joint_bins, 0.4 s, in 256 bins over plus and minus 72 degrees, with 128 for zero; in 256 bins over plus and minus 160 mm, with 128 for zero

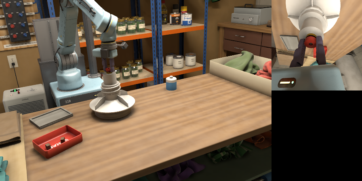R joints -10 25 3 92 -22 74 47, 561 109 207, 0 0 -100, 81 59 0, 26. Torso joints 450. Base. Camera 1591 -224 521, -86 37 -37, 42 91 -6

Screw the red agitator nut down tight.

117 129 109 127 137 129 199 52 128 128 128 128
